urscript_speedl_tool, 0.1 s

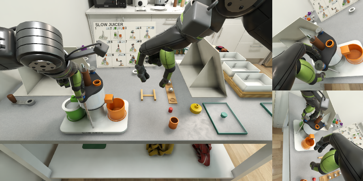R 45 208 280, 1 100 0, -82 1 57, 35, tips 15 22 125, 24 72 126, 7 72 125, -10 40 66, -22 39 60. L -183 293 325, 1 100 0, 35 0 -94, 40, tips 15 -19 125, 24 -73 125, 6 -74 126, -10 -41 65, -22 -39 59. Base. Head 0 41. Camera 1337, 0 66 75, 100 0 0

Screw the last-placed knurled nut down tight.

speedl(in_tool([0.000, 0.000, 0.000, 0.00, 0.00, 0.00]), a=5) # right
rq_move(162) # right
set_thumb([0.000, 0.000, 0.000]) # right
set_index([0.000, 0.000, 0.000]) # right
set_middle([0.000, 0.000, 0.000]) # right
set_ring([0.000, 0.000, 0.000]) # right
set_little([0.000, 0.000, 0.000]) # right
speedl(in_tool([0.003, 0.004, 0.003, -0.01, 0.00, -2.03]), a=5) # left
rq_move(150) # left
set_thumb([0.000, 0.000, 0.000]) # left
set_index([0.000, 0.000, 0.000]) # left
set_middle([0.000, 0.000, 0.000]) # left
set_ring([0.000, 0.000, 0.000]) # left
set_little([0.000, 0.000, 0.000]) # left
set_base([0.000, 0.000, 0.00])
set_head([0.00, 0.00])
